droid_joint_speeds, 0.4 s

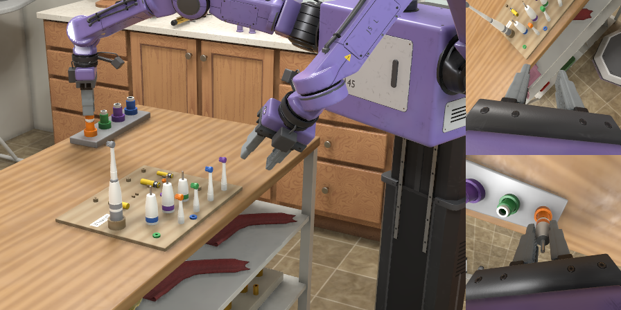R joints 116 46 -34 44 37 -76 -7, 410 -740 97, 1 0 -100, 54 84 0, 22. L joints 157 -4 11 116 72 -50 31, 464 36 222, 9 -63 -77, -76 45 -46, 42. Torso joints 785. Base. Camera 1300 1019 742, -57 -73 -37, -79 62 0

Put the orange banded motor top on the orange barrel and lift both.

[-0.17, -0.10, -0.23, -0.05, 0.45, -0.10, 2.05, 0.86, -0.66, 0.12, 0.54, -0.16, 0.79, 0.47, -0.40, 0.56, 0.000, 0.000, 0.000, 0.000]
